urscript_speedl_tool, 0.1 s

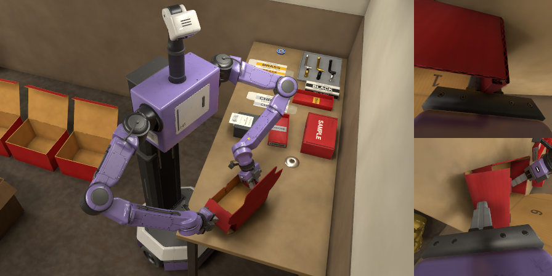R 57 1359 789, 48 72 50, 49 -69 53, 0. L 255 1417 976, 38 86 -34, 67 0 74, 13. Base. Camera 1440, 2 74 67, 100 -2 0

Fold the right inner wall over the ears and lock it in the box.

speedl(in_tool([-0.010, 0.024, 0.008, 0.06, 0.04, 0.04]), a=5) # right
rq_move(146) # right
speedl(in_tool([0.000, 0.000, 0.000, 0.00, 0.00, 0.00]), a=5) # left
rq_move(244) # left
set_base([0.000, 0.000, 0.00])
